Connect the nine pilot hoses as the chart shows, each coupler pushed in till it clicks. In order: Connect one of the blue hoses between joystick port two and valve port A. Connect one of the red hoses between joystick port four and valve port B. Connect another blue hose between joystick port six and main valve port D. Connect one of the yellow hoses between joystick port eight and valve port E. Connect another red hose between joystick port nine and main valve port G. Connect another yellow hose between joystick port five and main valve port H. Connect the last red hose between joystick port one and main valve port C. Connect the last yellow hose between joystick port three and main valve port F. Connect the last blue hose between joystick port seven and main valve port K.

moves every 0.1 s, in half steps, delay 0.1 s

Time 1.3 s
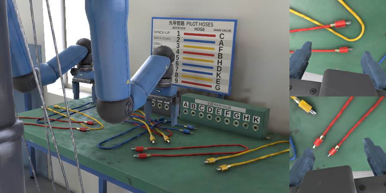C514 R517588526500600500587500450094e482554459 L437588591500600500587500450094e397551526

hold
R501500506502500499500 L506500499
R503504514504500498500 L519502497502500499500
R505508531505500497500 L541508496505502497500
R511512549507500496460 L566512496509504495460
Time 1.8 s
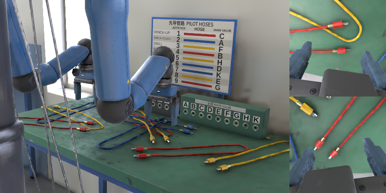C514 R517588530502600503587500450094e482554460 L442589591501600502587500450094e398551526

R513516566509498495460 L586516495511506494460
R514518577511498494460 L601518493511506492460
R517520582512500493500 L607520492511506492500
R518520584514500492500 L611520490513506491500
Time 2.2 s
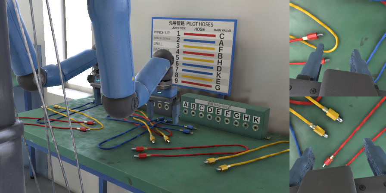C514 R520593546506599510587500451094e486552469 L463593589506599510584500446040e405549527

R515520583514498492500 L608520489513506491500
R514520581514498492460 L606518490511506492500
R514516572512500493463 L595516492511504492500
R513512557511500494500 L579512494509504491500
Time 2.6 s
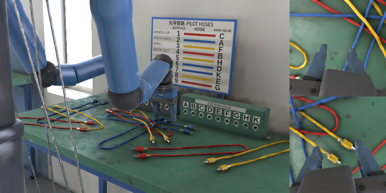C514 R524597564511598519587500452048e489550479 L486597587512598519582501443040e415546528

R508508539 L553508497
R502504520504500498500 L526504497503502496500
R499502507504500498500 L508500498
hold
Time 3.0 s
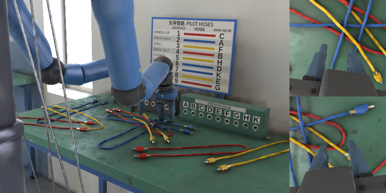C514 R525599570513597522588500452040e489549482 L494598587515597521581500441040e419544529

L500498500
hold
hold
B502501499
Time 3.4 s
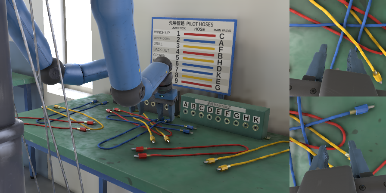C514 R525599570513597523588500452040e489549482 L494598587515597521581500441040e419544529

R500498500 B507503496
B513506491
L499502503 B519509487
B525511485
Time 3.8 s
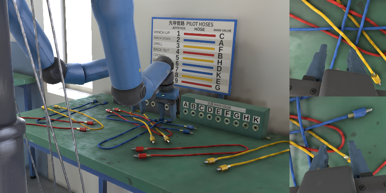C514 R528598572513596523586500450040e490549485 L497598590516597521580500439040e421544535

B529513483
B531514481
B531514480
B529513481
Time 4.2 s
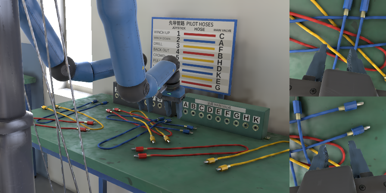C514 R536599581515597521583500445040e493549496 L506599601517597519576499435040e427544549

B526512483
B523510485
B518508488
B512505492
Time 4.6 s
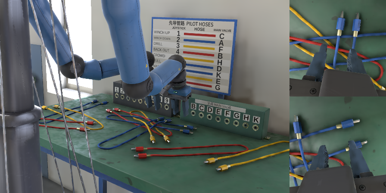C514 R543599587516597521581500441040e496549504 L514599608518597518573500431040e432544560

B506503496
hold
hold
hold
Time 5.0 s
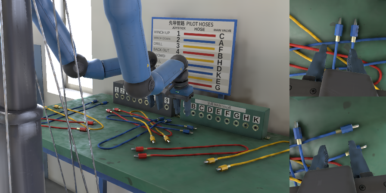C514 R544598588516597521580500440040e496549505 L515598609518597518572500431040e433544562

hold
hold
L504506505498500501494
L506512508497500502500
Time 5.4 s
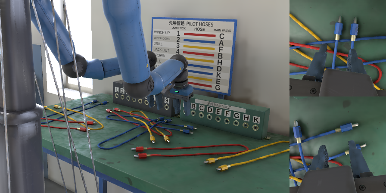C514 R543598588516597521580500440040e496549505 L515599609518597518572500431040e433544562

L511520512495500504500
L516528515495498506500
L519536519493498508500
L520540520491500509500
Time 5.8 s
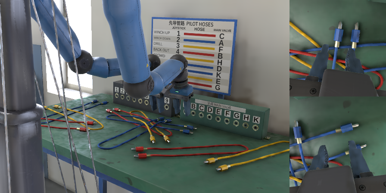C514 R543598588516597521580500440040e496549505 L518605612513598514573500432034e440539567

L516540518492500506500
L511538512495500504500
L504536505
L500530500
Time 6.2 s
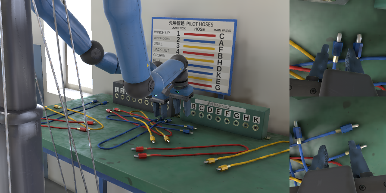C514 R544599588516597521580500440040e496549505 L521614615510599510573500432034e449531573

L499522498
L499514498
L500506500
hold
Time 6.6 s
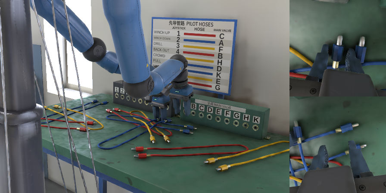C514 R543598588516597521580500440040e496549505 L521617615510599510573500432034e450530573

hold
L500504500500500500466
L500506500
hold
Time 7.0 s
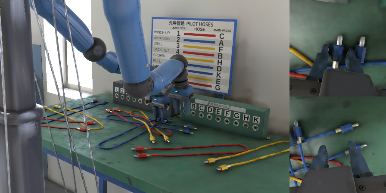C514 R543598588516597521580500440040e496549505 L521617615510599510573500432031e450529573

hold
hold
hold
hold
hold
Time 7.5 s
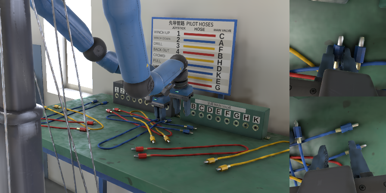C514 R543598588516597521580500440040e496549505 L521617615510599510573500432017e450529573

R490500507 L497500502496500498500
R479500515 L494494505492500493500
R461498528 L488486511485500483500
R442498542 L482478516476500473500
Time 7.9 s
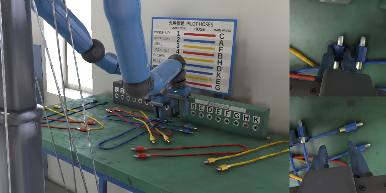C514 R539598591516597521580500440040e495548507 L520616616516599504573491432017e446533574

R431496548 L475476521467500465500
R431496548 L473480524464500462500
R446498537 L480486520472500468500
R466500525 L488490514480500480500
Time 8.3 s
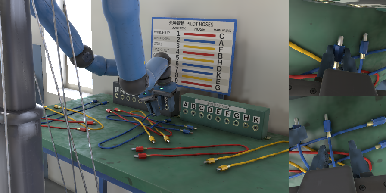C514 R525598601516597521580499440040e492547512 L514612621541590482566457438017e435537579

R484500512 L496494505490500490500
hold
hold
hold
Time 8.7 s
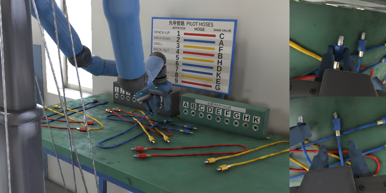C514 R523598603516597521580500440040e491546514 L514611622545587478564452440017e434537581

hold
hold
L497500500
R499500498
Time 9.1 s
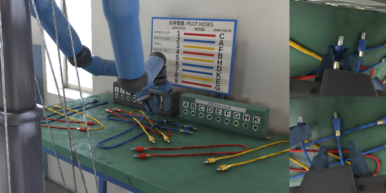C514 R523598603516597521580500440040e491546514 L514611622545587478564452440017e433537581

hold
hold
hold
R502504503498500501489
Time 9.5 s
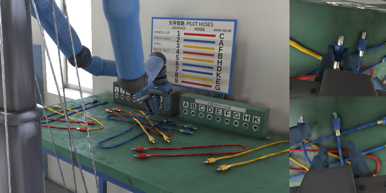C514 R523598602516597521580500440040e491546513 L514611622544587478564452440017e433537581

R506510508497500502500
R511520515494502505500
R514530519490504507500
R518536524489504508500
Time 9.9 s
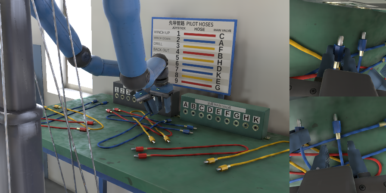C514 R525603605512598516579500439029e494543520 L514611622544587478564452440017e433537581

R519540526489504508500
R513540521491502509500
R508538514495502506500
R504534505
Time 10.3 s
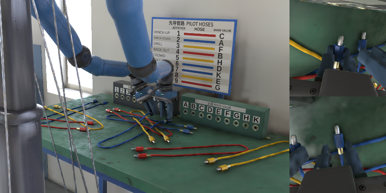C514 R528612610507599508578500437029e499535531 L514611622544587478564452440017e433537581

R500528500500500500500
R499522498
R500514500500500500500
R500508500
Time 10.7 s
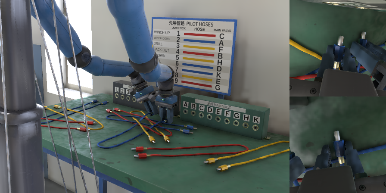C514 R528617610507599508578500437029e500532534 L514611622544587478564452440017e433537581

hold
hold
R500500500500500500471
R500502500
hold
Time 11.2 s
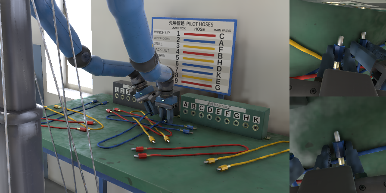C514 R528617610506599508578500437024e500532534 L514611622544587478564452440017e433537581

hold
hold
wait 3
R502492499 L498490501
R500478497 L496474501
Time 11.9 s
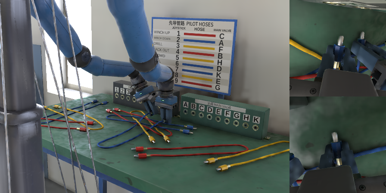C514 R528617610506599508578500437017e500532534 L514611622544587478564452440017e433537580

R499450496 L491450501
R498426494 L487428502501500502500
R497406492 L482410503502500503500
R496396491502500499500 L480398503502498503500
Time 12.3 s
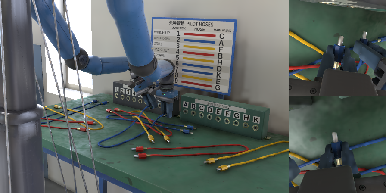C514 R528604609507599508578500437017e498537529 L512598622544587479565453440017e429540578

R497392492 L479394505502498503500
R497390492 L479392505502500503500
R497390492 L479392505502500503500
R497390492500500500500 L479392508504500502500
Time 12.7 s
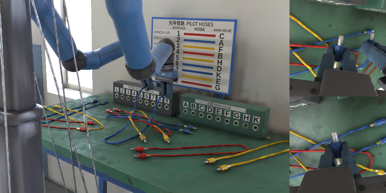C514 R527580607507599510578500437017e498537528 L507575624542589482566456439017e429541578

R496388495506498495500 L479392508
R498388497515498494500 L479392505503498500500
R499388498526500491500 L480390507509494491500
R500386500535498487500 L484388509515490479500
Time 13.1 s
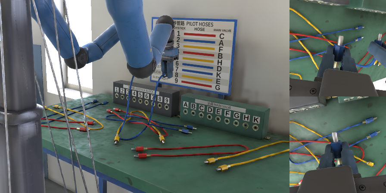C514 R527556607511598519579503438017e498537528 L502551625543589486567458439017e430538582

R500386500538498484500 L484388509517488473500
R500388500535498484500 L484390509517488473500
R500404500528500487500 L482406513515490477500
R502428499520500490500 L479430518514492482500
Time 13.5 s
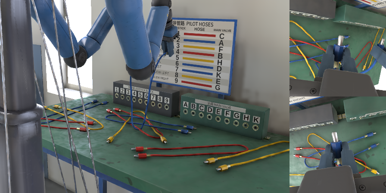C514 R527531606521587545580511441017e497537528 L499527627560580502564453439017e428538584

R506472498 L473474524511494495500
R509518496496500501500 L467518529510496507500
R511558495482500506500 L462560536509498519500
R511582492474500509500 L457588539506498528500
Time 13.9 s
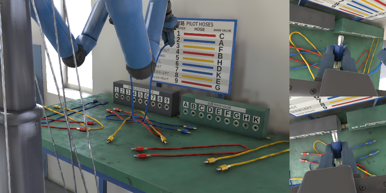C514 R528529606523585547580511442017e498538527 L492525633561578512566458437017e425539584

R511592492473502510500 L454598539501500532500
R511592492470502510500 L453598537496502532500
R510592490468502511500 L452596535492502533500
R510592490471502511500 L452598535491502531500
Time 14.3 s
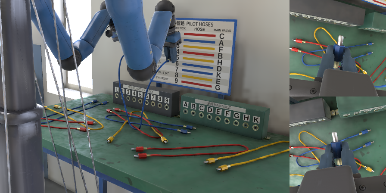C514 R531549604516595526579503439017e499538526 L482546642541591510573474437017e422541583

R511590495485500506500 L456596537499500523500
R513586498497498500500 L458594538507498512500
R514586495503500498500 L458592538510496507500
R512586496505500496500 L457590539512496506500
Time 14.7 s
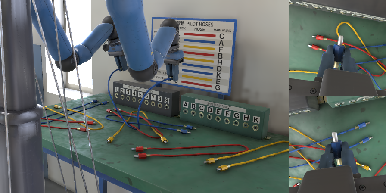C514 R534569603513598516579500439017e499540523 L472568651527596510577485438017e418543581

R513588498505498496500 L456592542513496508500
R514586499 L461592541513498508500
R513580501503500498500 L464584539512498506500
R510568500505500496500 L469572532509498506500
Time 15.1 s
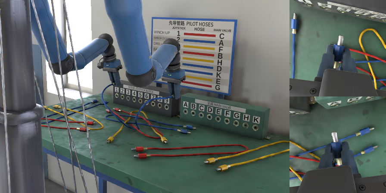C514 R536587602514597518580500440017e498543519 L464586658522596518578494438017e414545579

R507548500 L477552522507498502500
R506528498 L485530513506498501500
R502512499 L494512505
L498502501
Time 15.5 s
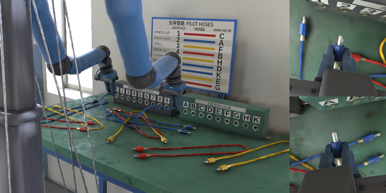C514 R538599603516597520580500440017e498544517 L458599664519595523579499439017e413545578

hold
hold
hold
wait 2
L502496499
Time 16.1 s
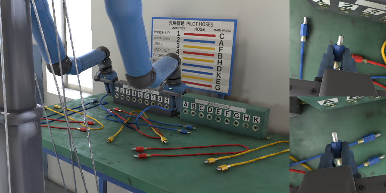C514 R538599603516597520580500440017e498544517 L458599664519595523579499439017e413545578

hold
hold
hold
R504506505 L502506503
R507512510 L509512509
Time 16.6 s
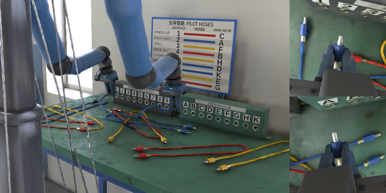C514 R538599603516597520580500440017e498543517 L459599664519595523579499439017e413545579

R514522519 L516522518
R519530526 L521530525498502501500
R519528526 L522528526
R514524519502502499500 L517522523
